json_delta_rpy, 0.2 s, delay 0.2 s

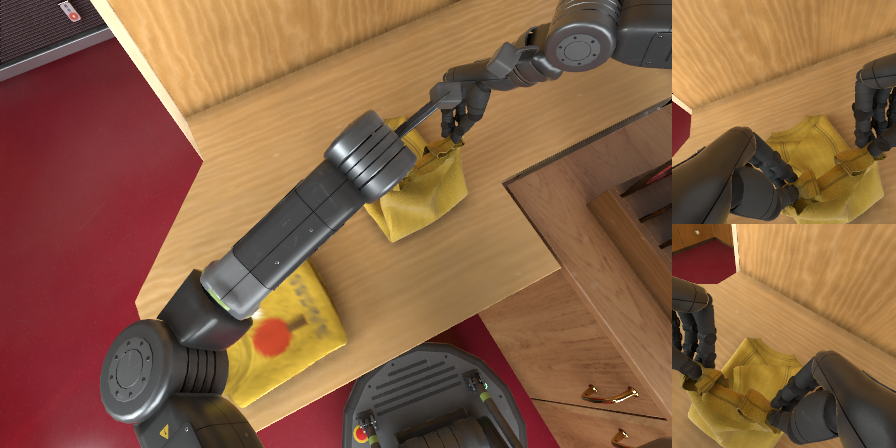R 525 -110 973, -32 25 -91, 92 29 -25, 0, tips 15 36 125, 21 50 126, 4 51 126, -13 47 122, -27 49 109. L 497 5 972, -16 -37 -91, -96 -17 24, 0, tips 16 -37 125, 22 -51 126, 5 -50 125, -12 -47 122, -28 -49 110. Base. Camera 245 159 1532, 33 -8 -94, -33 -94 -3

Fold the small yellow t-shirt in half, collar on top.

{"right": {"position": {"x": 14.1, "y": 3.0, "z": -17.2}, "rotation": {"roll": -0.6, "pitch": 1.4, "yaw": -0.3}}, "left": {"position": {"x": 15.0, "y": 3.5, "z": -16.0}, "rotation": {"roll": 0.0, "pitch": 1.7, "yaw": -0.1}}}
